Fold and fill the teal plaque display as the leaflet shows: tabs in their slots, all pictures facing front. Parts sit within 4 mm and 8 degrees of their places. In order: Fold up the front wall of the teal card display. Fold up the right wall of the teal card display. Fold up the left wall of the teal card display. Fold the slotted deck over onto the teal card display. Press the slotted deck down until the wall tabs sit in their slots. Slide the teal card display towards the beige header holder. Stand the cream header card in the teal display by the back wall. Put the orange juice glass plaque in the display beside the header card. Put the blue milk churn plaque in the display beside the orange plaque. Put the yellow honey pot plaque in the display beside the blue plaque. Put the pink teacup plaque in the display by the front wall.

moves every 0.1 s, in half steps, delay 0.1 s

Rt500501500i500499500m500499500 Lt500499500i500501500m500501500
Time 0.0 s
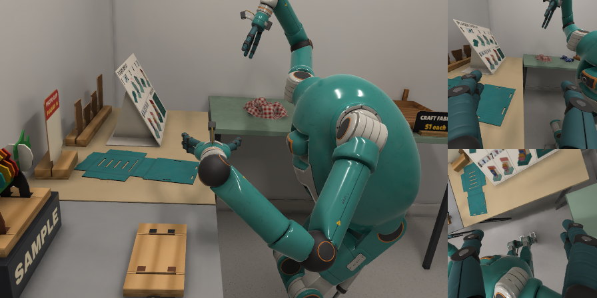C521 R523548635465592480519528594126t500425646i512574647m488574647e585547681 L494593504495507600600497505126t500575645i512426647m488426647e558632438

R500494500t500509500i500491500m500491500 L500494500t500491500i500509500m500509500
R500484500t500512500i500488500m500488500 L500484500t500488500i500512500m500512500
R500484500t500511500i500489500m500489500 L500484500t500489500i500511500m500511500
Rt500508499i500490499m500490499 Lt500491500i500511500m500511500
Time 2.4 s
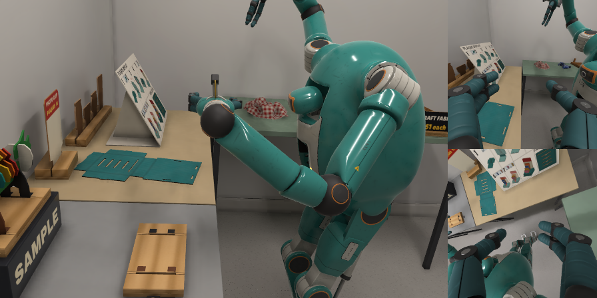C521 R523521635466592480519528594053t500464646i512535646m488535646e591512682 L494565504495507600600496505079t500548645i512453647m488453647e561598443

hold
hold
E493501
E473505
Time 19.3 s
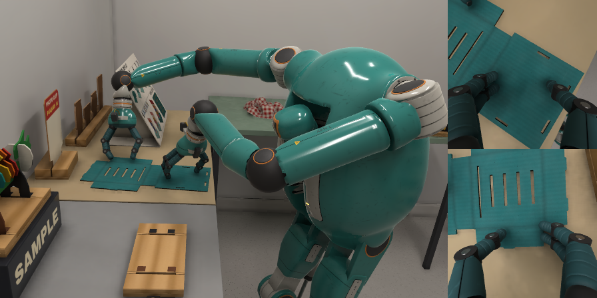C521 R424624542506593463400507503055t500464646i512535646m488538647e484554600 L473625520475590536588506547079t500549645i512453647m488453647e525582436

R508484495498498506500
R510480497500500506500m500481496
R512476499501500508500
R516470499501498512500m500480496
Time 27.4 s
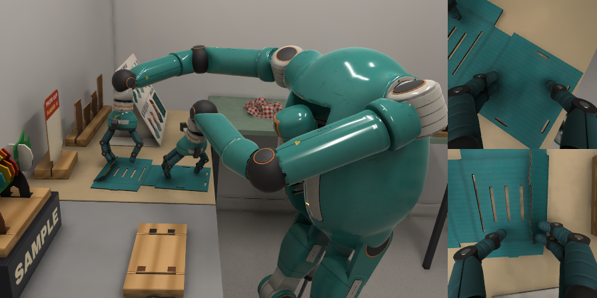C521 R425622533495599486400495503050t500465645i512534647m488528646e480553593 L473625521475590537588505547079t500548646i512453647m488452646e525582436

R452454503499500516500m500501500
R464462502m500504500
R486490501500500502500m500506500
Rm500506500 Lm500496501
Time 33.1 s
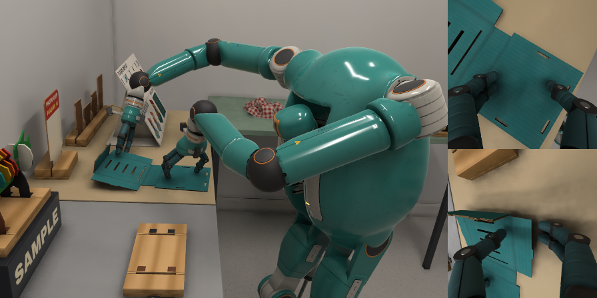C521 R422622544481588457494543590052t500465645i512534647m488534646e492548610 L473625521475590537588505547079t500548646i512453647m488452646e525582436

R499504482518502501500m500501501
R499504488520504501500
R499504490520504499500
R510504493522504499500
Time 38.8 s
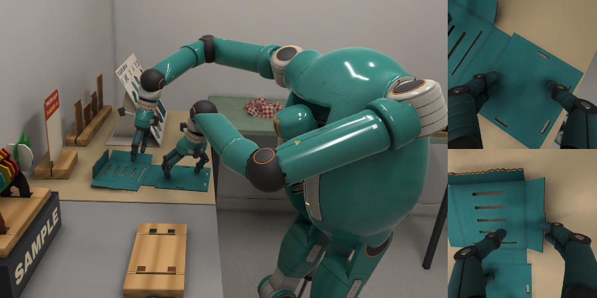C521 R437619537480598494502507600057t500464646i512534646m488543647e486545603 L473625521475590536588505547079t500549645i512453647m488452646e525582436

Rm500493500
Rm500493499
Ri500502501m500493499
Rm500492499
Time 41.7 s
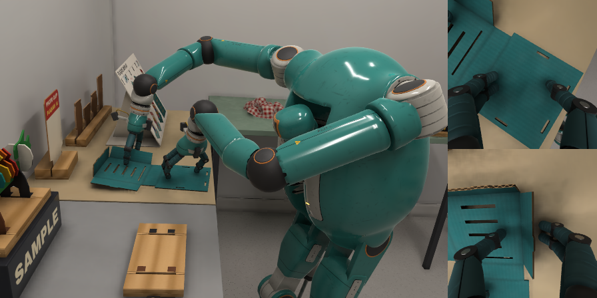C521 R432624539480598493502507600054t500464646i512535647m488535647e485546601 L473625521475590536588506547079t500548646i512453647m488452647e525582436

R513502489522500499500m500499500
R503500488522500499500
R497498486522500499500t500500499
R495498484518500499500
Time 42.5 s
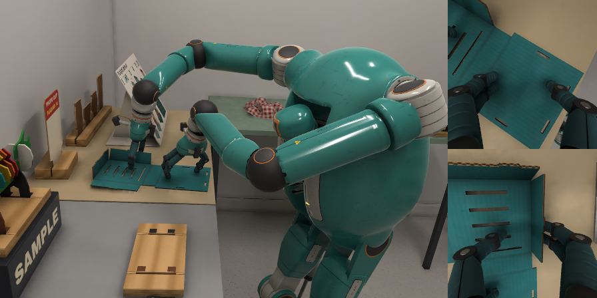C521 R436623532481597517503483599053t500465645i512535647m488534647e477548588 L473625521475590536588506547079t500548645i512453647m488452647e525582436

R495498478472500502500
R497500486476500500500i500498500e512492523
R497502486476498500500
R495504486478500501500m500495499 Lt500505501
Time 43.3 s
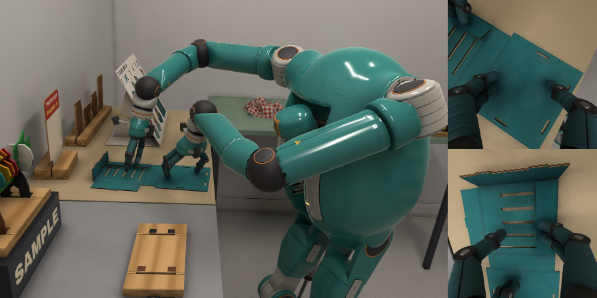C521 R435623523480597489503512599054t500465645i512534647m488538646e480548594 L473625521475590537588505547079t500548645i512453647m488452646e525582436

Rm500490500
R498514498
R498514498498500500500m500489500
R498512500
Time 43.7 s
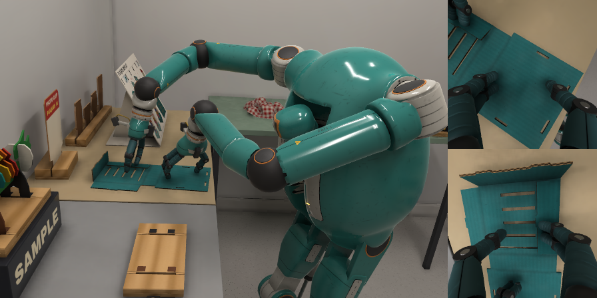C521 R435623523480597489503511599055t500465645i512535647m488538646e480548594 L473625521475590536588506547079t500548646i512453647m488452647e525582436

R499502508500500500500m500488500
R499492514504500500500m500488500
R495492520514500499500
R497498518522500499500m500496501
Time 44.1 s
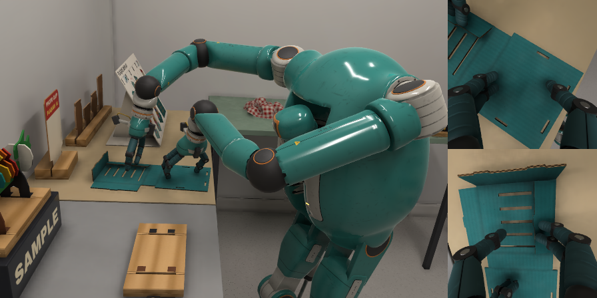C521 R436622525480598492503508600050t500465645i512535647m488528646e480548594 L473625521475590536588506547079t500548646i512453647m488452647e525582436

R497504516524500498500m500500501 Lm500499501
R497504518522500499500m500503501
R500502530506500500500m500504501
R505496540488500501500m500505500
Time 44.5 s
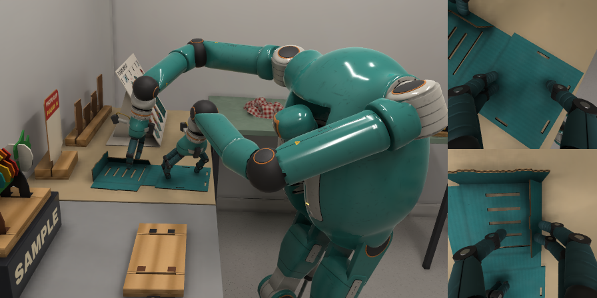C521 R436621529481598508502492600049t500465645i512535647m488527647e478547590 L473625521475590536588506547079t500549646i512453647m488453647e525582436

R505492548478500499500m500505500
R505492544478498499500m500505500
R502498526486498501500
R499502510m500502500
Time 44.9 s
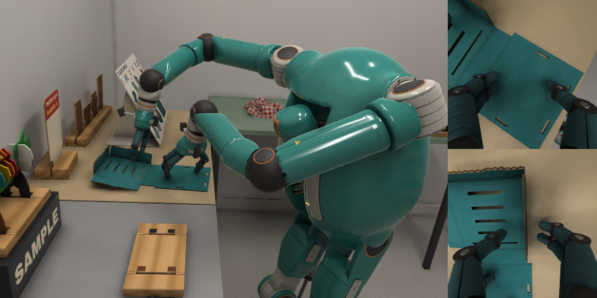C521 R437619538480598494502506600052t500465645i512535647m488533647e485543602 L473625521475590536588506547079t500549646i512453647m488453647e525582436

hold
Lm500499500
hold
hold
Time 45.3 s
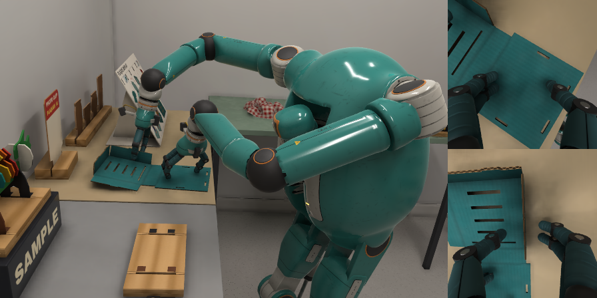C521 R437619538480598493501507600053t500465645i512535647m488534647e487543604 L473625521475590536588505547079t500549646i512453647m488452647e525582436

R500472496502500498500
R501446486504502498500
R489456459512506503500
R476484433522510507500 Lm500498501
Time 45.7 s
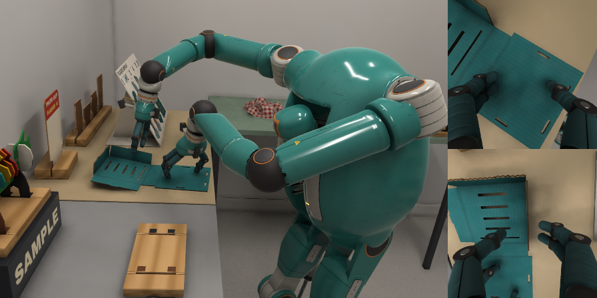C521 R437612536480598496503505600053t500465645i512535647m488534647e486541603 L473625521475590537588505547079t500549646i512453647m488452646e525582436

R467496420527512508500
R465498416527512508500e444512379 Lm500499502
R467498416527512508500
R467498418529512510500
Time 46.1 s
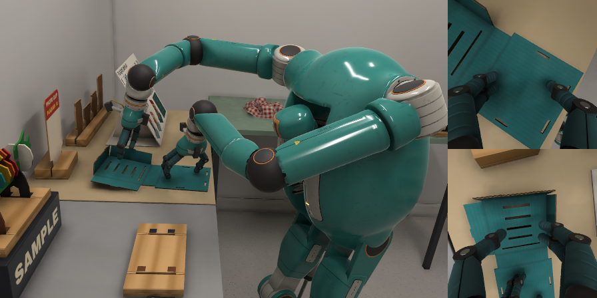C521 R431610519475595517511486598053t500465645i512535647m488534647e474544582 L473625521475590537588505547079t500549646i512453647m488452646e525582436

R467500418529512510500
R465502420527510508500
R467510428523510509500
R470526444518508507500
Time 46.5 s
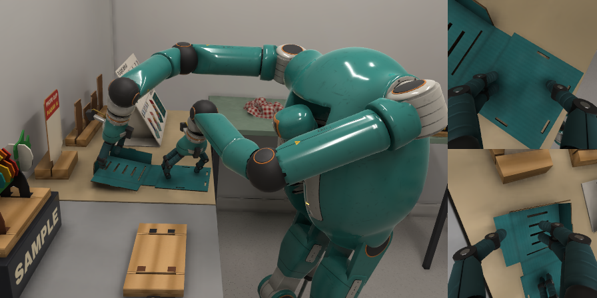C521 R424610501471588538521467592053t500465645i512535647m488534647e469546551 L473625521475590536588505547079t500549646i512453647m488452647e525582436

R476552469510504505500
R484574493
R488562505 Lt500504500
R492536505
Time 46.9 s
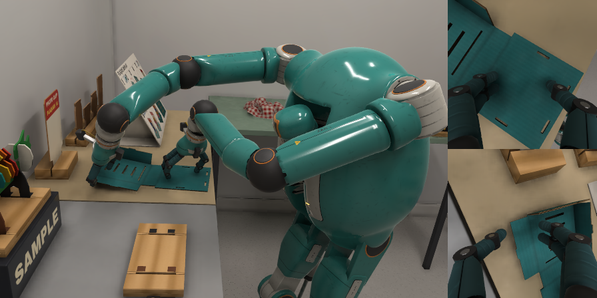C521 R420621496470584545525461589053t500465645i512535647m488534647e472553534 L473625521475590536588506547079t500549646i512453647m488452647e525582436

R495516516
R498508530
R498506532492500499500t500499501 Lm500498501
R502504524484500499500
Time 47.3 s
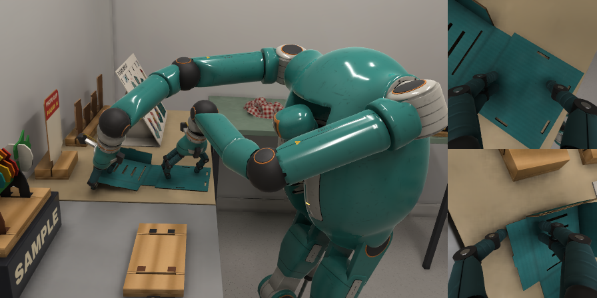C521 R420623499469584544525463589052t500465645i512535647m488534647e471555537 L473625521474590536588506547079t500549645i512453647m488452647e525582436

R515504515480498497500 Lt500504501
R529506510478498493500
R535506508475498492500
R537506508473498490500t500503500
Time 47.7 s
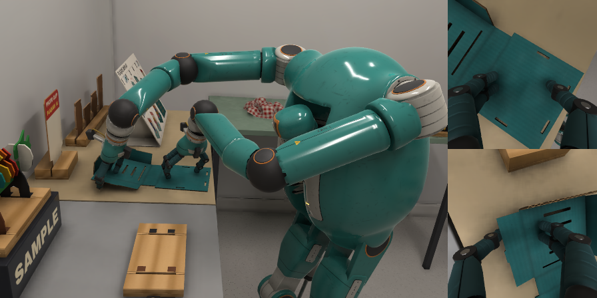C521 R424624502471591530523477594056t500461646i512535647m488535647e469554550 L473625521475590536588506547079t500548645i512453647m488452647e525582436

R537506510473498490500
R539506512473498490500t500506499
R541506513473498490500
R539508518473498490500t500510499
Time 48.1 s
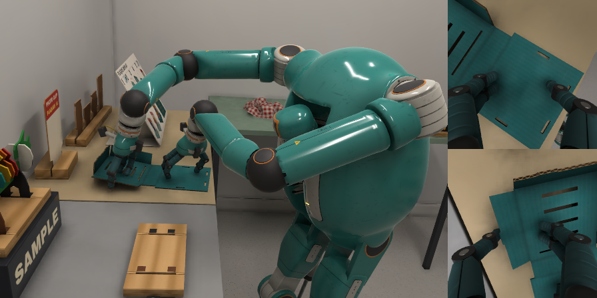C521 R433624502477597511521494598059t500459646i512535647m488534647e470553564 L473625521475590536588506547079t500549645i512453647m488452647e525582436

R524506525470498494500t500510499
R506504532470498498500t500510498m500501500
R498500538t500510498
R499498542504500498500t500510498
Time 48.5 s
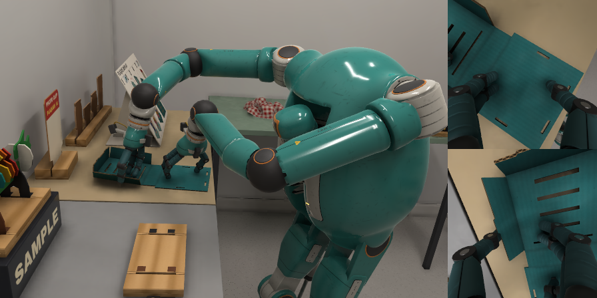C521 R437623506480597491519513597055t500462646i512535647m488533646e474553579 L473625521475590537588506547079t500549645i512453647m488452647e525582436

R496496538518500499500t500508499 Lt500504501
R496498536528500498500t500507499
R496500530528500498500
R495502522524500498500
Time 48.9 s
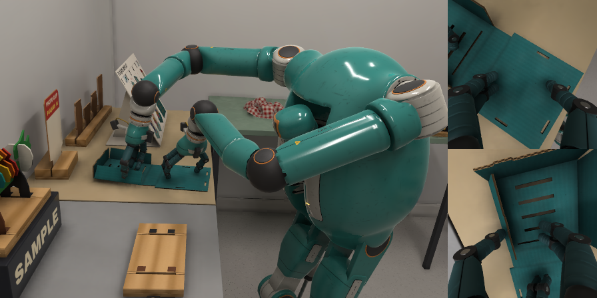C521 R437622513480598504519500598053t500465645i512535647m488534646e474551581 L473625521475590537588506547079t500548645i512453647m488452647e525582436

R495504518524502498500
R497508516522500499500t500506500
R497516518514500499500t500504500
R497526520508500499500
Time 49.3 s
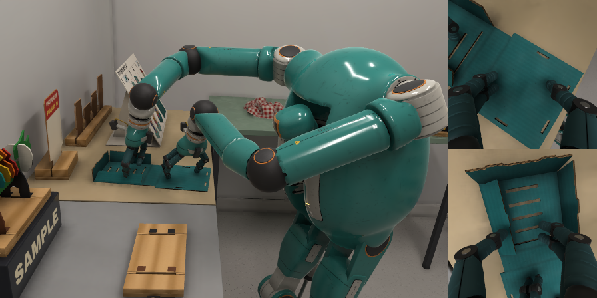C521 R437622516480596518519486597050t500468645i512535647m488534646e472551576 L473625521475590537588505547079t500548646i512453647m488452647e525582436

R497522516t500502500
R497518512t500501500
Rt500500501 Lm500499501
hold
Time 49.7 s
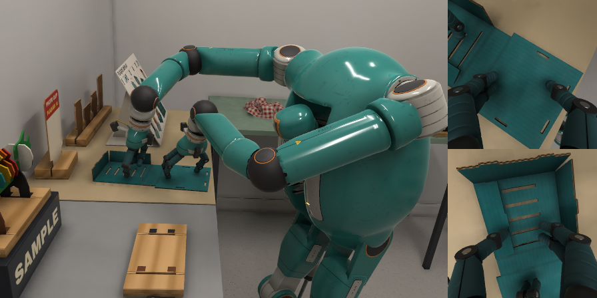C521 R437623518480596518519485597050t500468645i512535647m488534646e473551576 L473625521475590537588505547079t500548646i512453647m488452647e525582436

Rt500499501
R497516510506502498500t500499501
Rt500498501
R497518508
Rt500498501
R496516506t500497501 Lm500500501
R496506500502500498500t500497502 Lt500505501
R495496492498500498500t500496502
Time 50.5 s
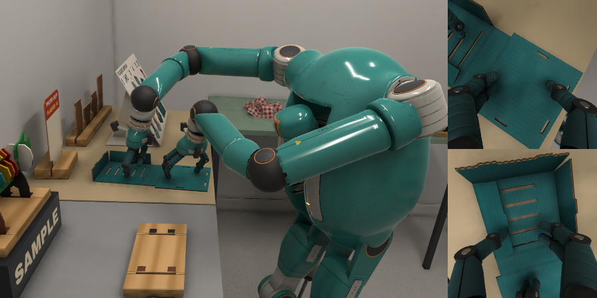C521 R437623518480596519519485597051t500467645i512535647m488534646e473551576 L473625521475590537588505547079t500548646i512453647m488452647e525582436

R495494486490500499500
R495496484482500499500
R495502486476500500500t500498500 Lt500505500
R497502482478502501500
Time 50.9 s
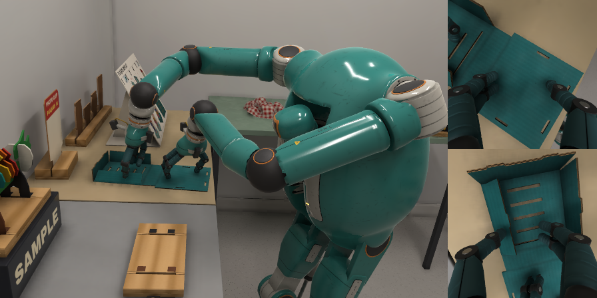C521 R437622515481598511519493598054t500464647i512535647m488534646e473551578 L473625521475590537588505547079t500549646i512453647m488453647e525582436

R501498456494502500500
R504492432508502499500t500500499
R503494448510502499500t500501499
Rt500502499
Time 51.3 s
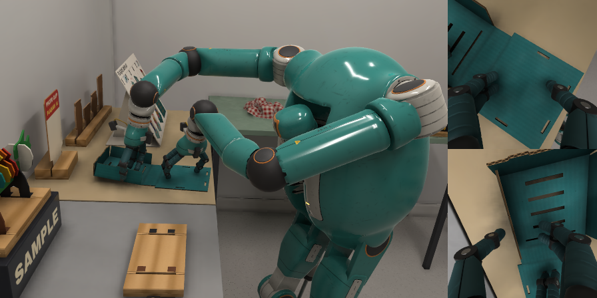C521 R438621506480598505520499598055t500462646i512535647m488534646e472552573 L473625521475590536588506547079t500549645i512453647m488453647e525582436

R498504502
Lt500504501
hold
Lt500504501
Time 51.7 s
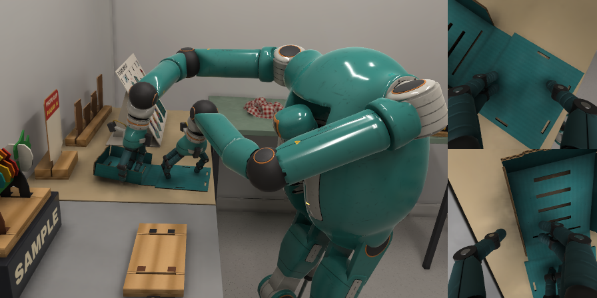C521 R438620504480598507521497598053t500464645i512535647m488534646e471552570 L473625521475590536588506547079t500549645i512453647m488453647e525582436

hold
Lm500498501
hold
Lt500504501
hold
Lt500503501
hold
R496502500
R489502491
R483502479
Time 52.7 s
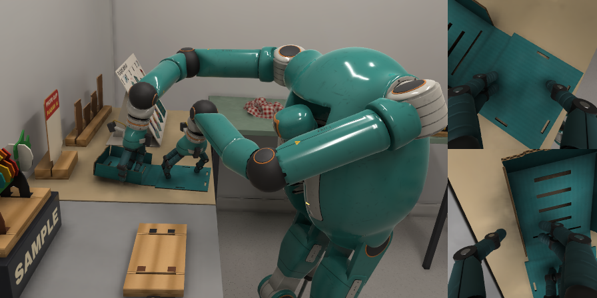C521 R438620503480598507521497598053t500464645i512535647m488534646e471552570 L473625521475590537588505547079t500548646i512453647m488452647e525582436

R480502475 Lt500504500
R485502479
R489502487
R494502492
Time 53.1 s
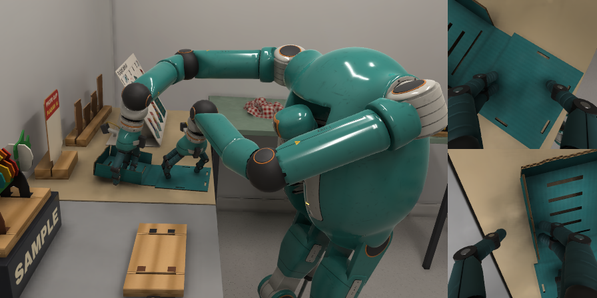C521 R435620498480598507521497598053t500464645i512535647m488534646e470553565 L473625521475590536588506547079t500549645i512453647m488452647e525582436

hold
R498502502
R499502510
R499504514
